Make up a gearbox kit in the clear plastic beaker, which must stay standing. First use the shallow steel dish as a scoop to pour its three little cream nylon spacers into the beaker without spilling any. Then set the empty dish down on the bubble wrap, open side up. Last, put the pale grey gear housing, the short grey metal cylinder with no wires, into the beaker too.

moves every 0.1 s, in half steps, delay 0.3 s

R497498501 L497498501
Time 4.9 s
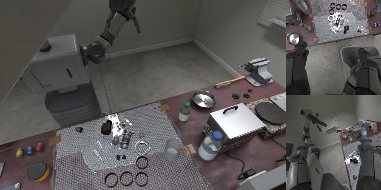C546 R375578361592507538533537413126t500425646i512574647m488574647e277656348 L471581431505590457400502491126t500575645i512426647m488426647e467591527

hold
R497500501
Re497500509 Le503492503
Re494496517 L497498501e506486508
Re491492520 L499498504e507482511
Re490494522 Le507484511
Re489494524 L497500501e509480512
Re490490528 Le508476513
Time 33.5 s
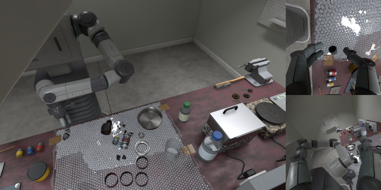C546 R374578361592507538533537413126t500425646i512574647m488574647e266641375 L390680368511597480545477414052t500535646i512466646m488466646e465635425

L490500492495468515500
L495498496495480509500
L498498499497490503500
L499498502
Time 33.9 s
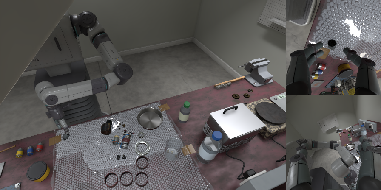C546 R374578361592507538533537413126t500425646i512574647m488574647e266641375 L387681365504598478574483435052t500535646i512466646m488466646e463640427

hold
hold
L501504503500500500500
L500514500500498500500
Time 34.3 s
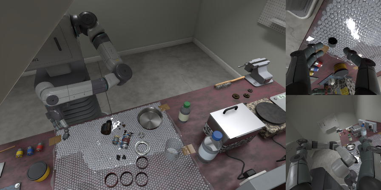C546 R374578361592507538533537413126t500425646i512574647m488574647e266641375 L386681364503597477581484443052t500535646i512466646m488466646e462642428

L501528498500496500500
L501536498
L501536498500498500500
L501530496
L501522496
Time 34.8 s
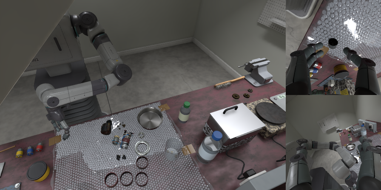C546 R374578361592507538533537413126t500425646i512574647m488574647e266641375 L386684363503597477582484444052t500535646i512466646m488466646e461643428

L501514498
hold
hold
Lt500497500i500503500m500503500
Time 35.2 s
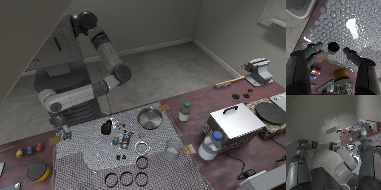C546 R374578361592507538533537413126t500425646i512574647m488574647e266641375 L386691362503597477582484445052t500535646i512466646m488466646e461644429

Lt500495500i500505500m500505500
Lt500495500
Lt500495500i500505500m500505500
Lt500495500i500505500m500505500
Lt500495500i500505500m500505500
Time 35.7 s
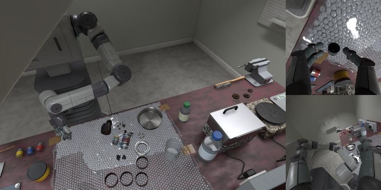C546 R374578361592507538533537413126t500425646i512574647m488574647e266641375 L386692362503597477582484445049t500534646i512467646m488467647e460645430

Lt500495500i500505500m500505500
Lt500495500i500505500m500505500
Lt500495500i500505500m500505500
Lt500494500i500505500m500505500
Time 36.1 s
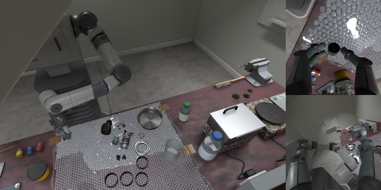C546 R374578361592507538533537413126t500425646i512574647m488574647e266641375 L386692362503597477582484445036t500527646i512474646m488474647e461645430

Lt500499500i500501500m500501500
Lt500491497i500505498m500506498
Lt500483493i500512496m500512496
Lt500477490i500516494m500517494
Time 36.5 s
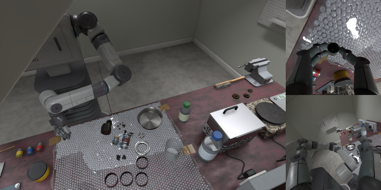C546 R374578361592507538533537413126t500425646i512574647m488574647e266641375 L386692362503597477582484445027t500523646i512478647m488478647e461645430

Lt500479491i500516494
Li500517494m500517494
hold
hold
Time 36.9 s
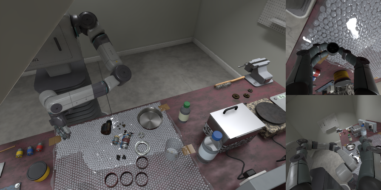C546 R374578361592507538533537413126t500425646i512574647m488574647e266641375 L386692362503597477582484445024t500520645i512479646m488479646e461645430

L501492503
L504482501
L508468501
L517458500497500501500
L533448497496498501500
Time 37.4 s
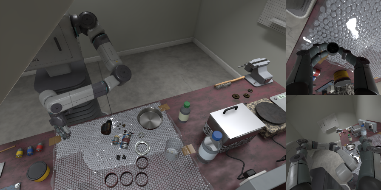C546 R374578361592507538533537413126t500425646i512574647m488574647e266641375 L386692362503597477582484445024t500520645i512479646m488479646e461645430

L551438495494498500500
L567430492491498501500
L580432490491498501500
L589434489491496501500
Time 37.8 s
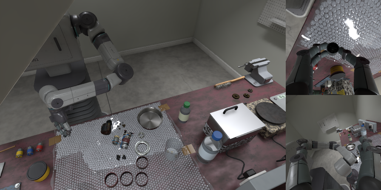C546 R374578361592507538533537413126t500425646i512574647m488574647e266641375 L391683361503597475583483446024t500520645i512479646m488479646e464642430

L593440488491496501500
L596446487490496499500
L598454486491496497500
L603462485493496495500
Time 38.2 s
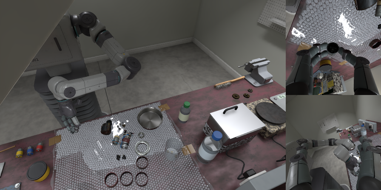C546 R375578361592507538533537413126t500425646i512574647m488574647e266641375 L407669358503595469584481449024t500520645i512479646m488479646e474635435

L603472485494494494500
L607476485494494494500
L607476485494494494500
L605478484494494494500
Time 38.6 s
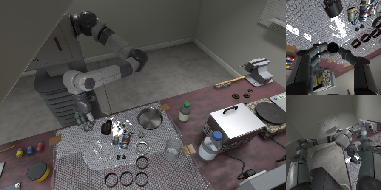C546 R375578361592507538533537413126t500425646i512574647m488574647e266641375 L428661354506593464585476452024t500520645i512479646m488479646e485629443

L608478483494494494500
L605482484498494495500
L601488485499494496500
L601494485503494497500
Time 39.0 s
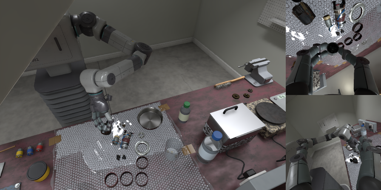C546 R375578361592507538533537413126t500425646i512574647m488574647e266641375 L451657350511591460585470457024t500520645i512479646m488479646e491623452

L599496484504494499500
L597500483506494500500
L597504483508496501500
L597504483510496501500
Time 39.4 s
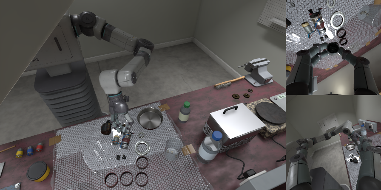C546 R375578361592507538533537413126t500425646i512574647m488574647e266641375 L473655346515591461586469461024t500520645i512479646m488479646e494619457

L595502485508494501500
L598504486509494499500
L594504487509496499500
L592504486508494501500
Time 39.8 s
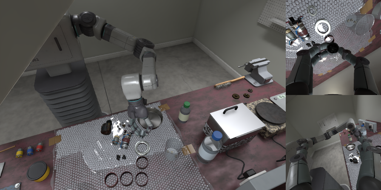C546 R375578361592507538533537413126t500425646i512574647m488574647e266641375 L494656342515594468588473462024t500520645i512479646m488479646e494618454

L590502485508494501500
L577502487506496500500
L561500490506496500500
L542498494
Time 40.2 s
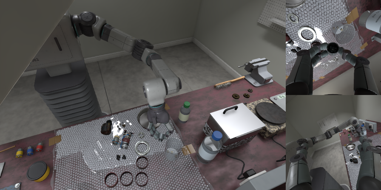C546 R375578361592507538533537413126t500425646i512574647m488574647e266641375 L515658339515596475590476463024t500520645i512479646m488479646e492615448

L525496496503498499500
L511496500
hold
hold
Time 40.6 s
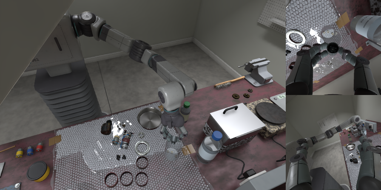C546 R375578361592507538533537413126t500425646i512574647m488574647e266641375 L527659337515597479591478464024t500520645i512479646m488479646e489611439

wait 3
L495494502
hold
L495494502
hold
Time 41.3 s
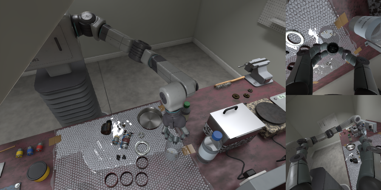C546 R375578361592507538533537413126t500425646i512574647m488574647e266641375 L528659336515597480591478465024t500520645i512479646m488479646e489610438

hold
L497506501
L497518501
L495532502500502500500
L495538502
